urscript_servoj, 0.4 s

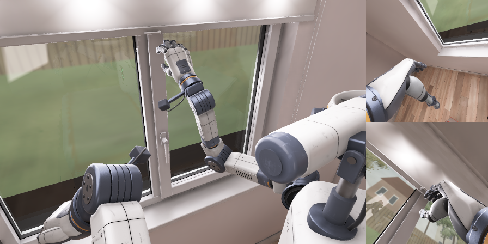R joints 75 22 -16 104 -31 -69 13, 524 -317 1737, 72 -68 -11, 16 1 99, 33, tips 15 23 125, 21 71 125, 4 71 126, -12 71 122, -27 74 109. L joints 138 47 -101 93 -83 87 -135, 466 185 1516, 0 0 -100, -100 0 0, 96, tips 15 12 123, 21 -106 124, 4 -106 125, -13 -107 122, -28 -104 102. Torso joints 858. Camera 203 368 1923, 30 -82 -49, -94 -34 -1
servoj([1.3163, 0.3825, -0.2825, 1.8236, -0.5328, -1.1991, 0.2303]) # right
rq_move(167) # right
set_thumb([0.015, 0.023, 0.125]) # right
set_index([0.021, 0.071, 0.125]) # right
set_middle([0.004, 0.071, 0.126]) # right
set_ring([-0.012, 0.071, 0.122]) # right
set_little([-0.027, 0.074, 0.109]) # right
servoj([2.4056, 0.8241, -1.7628, 1.6265, -1.4470, 1.5116, -2.3542]) # left
rq_move(0) # left
set_thumb([0.015, 0.012, 0.123]) # left
set_index([0.021, -0.106, 0.124]) # left
set_middle([0.004, -0.106, 0.125]) # left
set_ring([-0.013, -0.107, 0.122]) # left
set_little([-0.028, -0.104, 0.102]) # left
set_torso([0.858])

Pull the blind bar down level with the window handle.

servoj([1.5327, 0.2892, -0.2762, 1.5231, -0.6346, -1.1010, 0.3442]) # right
rq_move(168) # right
set_index([0.021, 0.070, 0.125]) # right
set_little([-0.027, 0.073, 0.109]) # right
